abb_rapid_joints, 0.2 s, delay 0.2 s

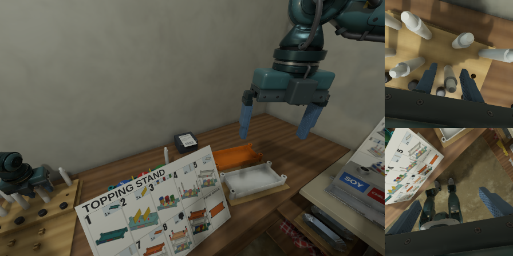R joints 133 41 -102 105 -55 98 -117, 383 -163 1264, 0 0 -100, 0 -100 0, 110. L joints 79 66 -105 57 94 -53 24, 502 603 904, 22 14 -97, 51 -86 -1, 44. Torso joints 479. Base. Camera 119 1 1431, 86 1 -51, 1 -100 0
T_ROB_R: MoveAbsJ [132.6,41.1,-101.9,104.9,-55.1,98.2,-117.1], vmax, fine, tool0;
T_ROB_R: g_MoveTo 110.0;
T_ROB_L: MoveAbsJ [79.2,66.2,-105.4,57.4,93.5,-52.8,23.7], vmax, fine, tool0;
T_ROB_L: g_MoveTo 44.0;
Set_torso [479.2];
Set_base [0.0,0.0,0.0];

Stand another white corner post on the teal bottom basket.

T_ROB_L: MoveAbsJ [77.9,65.0,-105.1,55.5,94.3,-52.1,22.6], vmax, fine, tool0;
T_ROB_L: g_MoveTo 0.0;
Set_base [0.0,0.1,0.0];
